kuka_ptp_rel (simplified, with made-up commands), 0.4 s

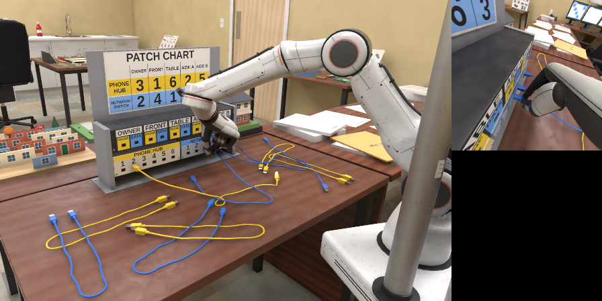R joints -49 33 84 -70 83 118, 622 384 67, 35 15 -93, 40 -92 0, 0, tips 19 58 175, 23 78 179, 9 64 90, -14 61 80, -31 59 72. Torso joints 330. Base. Camera -505 655 508, 90 -26 -36, -27 -96 2

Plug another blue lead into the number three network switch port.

PTP_REL {A1 -0.26, A2 -1.23, A3 -0.14, A4 -0.09, A5 1.37, A6 -1.37}
GRIP(26.4)
SET_thumb({thumb_x -2.6, thumb_y -48.0, thumb_z 11.5})
SET_index({index_x -7.0, index_y 48.2, index_z 12.5})
SET_middle({middle_x 0.0, middle_y -1.6, middle_z 11.3})
SET_ring({ring_x 0.1, ring_y -1.4, ring_z 7.0})
SET_little({little_x 0.2, little_y -1.6, little_z 5.8})
SET_base({forward 0.5, left 0.3, turn_left 0.02})
